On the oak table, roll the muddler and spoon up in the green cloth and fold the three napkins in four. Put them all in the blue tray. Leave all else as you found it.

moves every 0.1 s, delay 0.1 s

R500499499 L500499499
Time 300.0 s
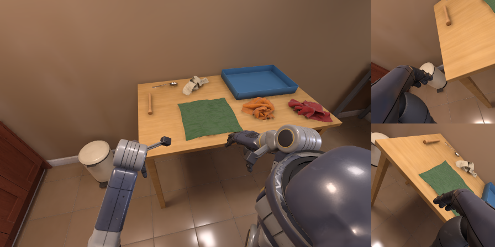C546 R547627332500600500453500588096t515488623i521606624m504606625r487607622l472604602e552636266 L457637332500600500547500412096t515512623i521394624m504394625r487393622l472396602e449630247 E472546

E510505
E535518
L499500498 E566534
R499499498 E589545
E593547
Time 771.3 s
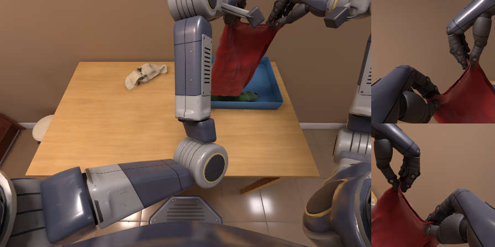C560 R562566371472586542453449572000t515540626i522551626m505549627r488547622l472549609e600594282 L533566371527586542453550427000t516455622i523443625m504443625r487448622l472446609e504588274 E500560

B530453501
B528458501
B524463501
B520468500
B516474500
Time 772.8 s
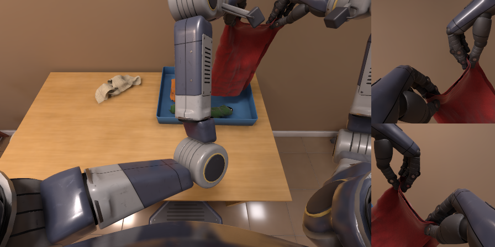C560 R562566371472586542453449572000t515540626i522551626m505549627r488547622l472549609e603594284 L533566371527587542453550427000t516455622i523443625m504443625r487448622l472446609e507588276 E500560

hold
hold
L499500499
R500503498 L500503498
R500507498 L500506497
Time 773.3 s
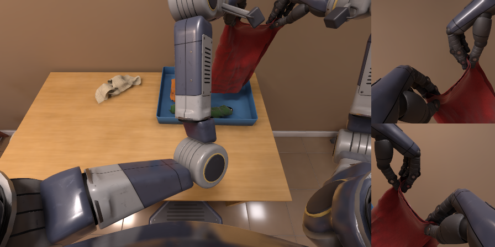C560 R562566371472586542453449572000t515540626i522551626m505549627r488547622l472549609e604594285 L534566371527586542453550427000t516455622i523443625m504443625r487448622l472446609e507588277 E500560

R500510497499500499500 L501509497499500500500
R500511496 L501512497
R500513496499500499500 L501515496499500501500
R500516497499500499500 L501516496
R500516497499500499500 L501517497499501501500
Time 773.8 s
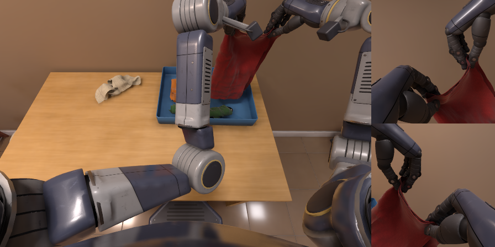C560 R563573370473587541453451573000t515540626i522551626m505549627r488547622l472549609e602598282 L535573370526587541453549426000t516455622i523444625m504443625r487448622l472446609e506592274 E500560

R500516497499500499500 L501516498
R499515499499500499500 L500516499499500500500
R499514500499500499500 L500515500499500500500
R498514503 L499514503499500501500
R499514506 L498514506e498502500
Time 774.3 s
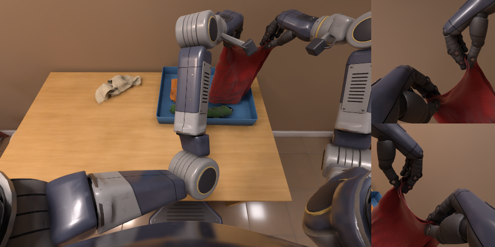C560 R563582370474588539452453574000t515540626i522551626m505549627r488547622l472549609e600604279 L536582370526588539452547426000t516455621i523444625m504443625r487448622l472446609e504598272 E500560

R499515509499500499500 L499515509
R499515511 L499515511499500500500
R498515512 L498516512
R498516513500500499500 L499516513
R498517515499500499500e499498505 L499516515500500501500
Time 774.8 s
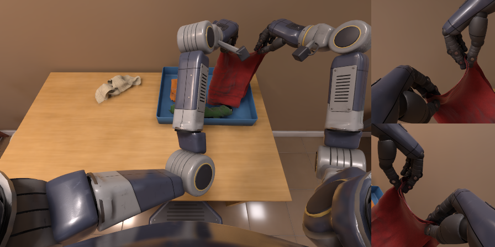C560 R563591376475589538451455575000t515540626i522551626m505549627r488547622l472549609e597606279 L535591376525589538452545425000t516455621i523444625m504443625r487448622l472446609e502599274 E500560

R498517517499500499500 L498517516499500501500
R499517519499500499500 L498518519
R499518520 L498518521499500501500
R498518521499500499500 L499518521
R498517520 L499518520
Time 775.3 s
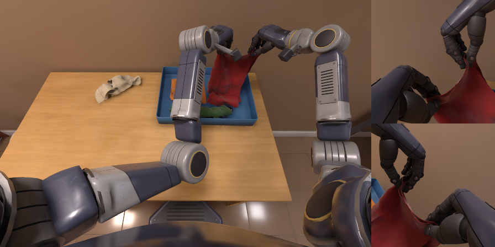C560 R563602387476590536451457576000t515540626i522551626m505549627r488547622l472549609e595605283 L535602387523590536451543424000t516455621i523444625m504443625r487448622l472446609e499599279 E500560

R499517519 L498518519500500500500
R499518519 L498517519
R498519520 L498518520
R498519522 L498520522
R498519523 L498520522e492488519
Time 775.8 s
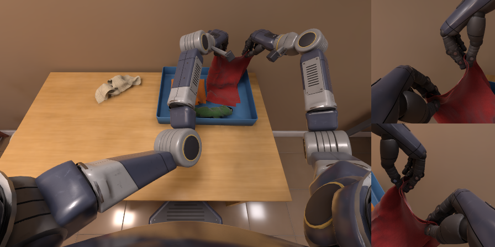C560 R563613399477591535450458576000t515540626i522551626m505549627r488547622l472549609e591603289 L535613399523591535450542424000t516455621i523444625m504443625r487448622l472446609e495596287 E500560

R498520522 L498519521
R499518519 L498517519
R498514515 L498515516
R498509511 L498511511
R499506506 L498506506
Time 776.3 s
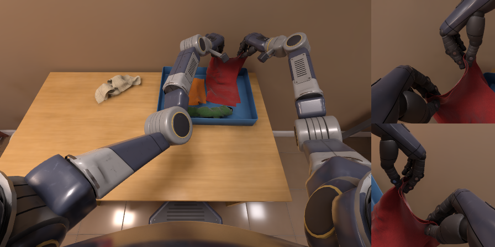C560 R562623410477591535450458576000t515540626i522551626m505549627r488547622l472549609e585599297 L535623410523591535451542424000t516455621i523443625m504443625r487448622l472446609e489590297 E500560

R499502502
L499499498
hold
hold
hold
hold
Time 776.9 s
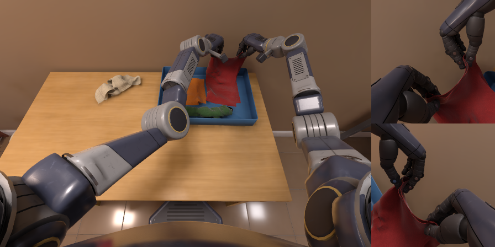C560 R563624412477591535451458576000t515540626i522551626m505549627r488547622l472549609e584598299 L535624412523591536451542424000t516455621i523443625m504443625r487448622l472446609e487588300 E500560

R498499498 L497499498
R498498498 L496499498
R498498498
hold
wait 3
R498501495 L498501495
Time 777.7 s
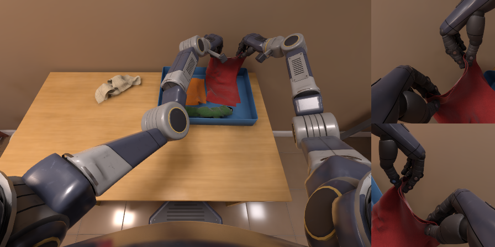C560 R562624412477591535451458576000t515540626i522551626m505549627r488547622l472549609e584598299 L534624412523591536451542424000t516455621i523444625m504443625r487448622l472446609e487588300 E500560

R498504491501500500500 L498504492
R498506487 L498507489501500499500
R497508484501500501500 L497509487
R497510483501500501500 L496510486502500499500
R497512482502500501500e502514484 L497511485502500499500
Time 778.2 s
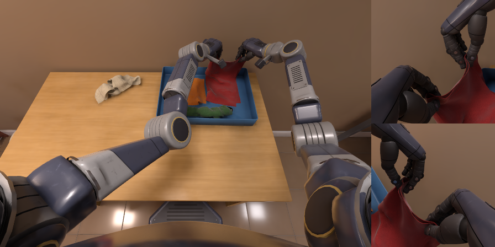C560 R561627407476590537451456575000t515540626i522551626m505549627r488547622l472549609e585603294 L534628408524590536451543424000t516455621i523444625m504443625r487448622l472446609e489594295 E500560

R497512481502500501500 L497512484502500499500
R497513479502499501500 L497512483502500499500
R497514477502499502500 L497514480502500498500
R497515476502500502500 L497516479502500498500
R497515476502500502500 L497516480503500498500
